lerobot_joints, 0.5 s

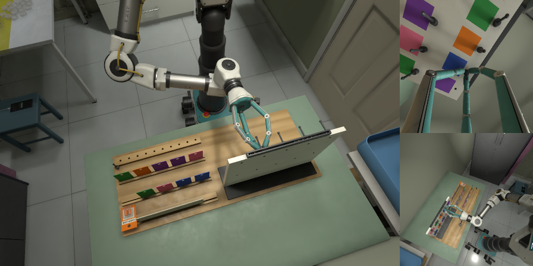R joints 39 28 -89 105 -54 -72 100, 606 36 254, 99 16 1, -1 0 100, 10, tips 0 -11 199, 10 6 199, -10 5 199. Torso joints 455. Base. Camera 851 -149 889, -44 3 -90, 13 99 -4
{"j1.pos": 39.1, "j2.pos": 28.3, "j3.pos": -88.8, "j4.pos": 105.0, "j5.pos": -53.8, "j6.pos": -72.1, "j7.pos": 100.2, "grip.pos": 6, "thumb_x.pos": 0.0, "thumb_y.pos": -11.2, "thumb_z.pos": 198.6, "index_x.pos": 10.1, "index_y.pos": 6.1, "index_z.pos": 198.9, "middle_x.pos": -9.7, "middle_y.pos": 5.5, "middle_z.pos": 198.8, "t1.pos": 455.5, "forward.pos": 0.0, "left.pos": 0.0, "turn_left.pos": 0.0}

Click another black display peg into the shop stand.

{"j1.pos": 39.5, "j2.pos": 28.2, "j3.pos": -88.6, "j4.pos": 103.9, "j5.pos": -54.0, "j6.pos": -71.0, "j7.pos": 101.0, "grip.pos": 0, "thumb_x.pos": 0.0, "thumb_y.pos": -2.1, "thumb_z.pos": 195.7, "index_x.pos": -3.6, "index_y.pos": -1.0, "index_z.pos": 193.1, "middle_x.pos": 3.4, "middle_y.pos": -1.7, "middle_z.pos": 193.7, "t1.pos": 455.5, "forward.pos": 0.0, "left.pos": 0.0, "turn_left.pos": 0.0}
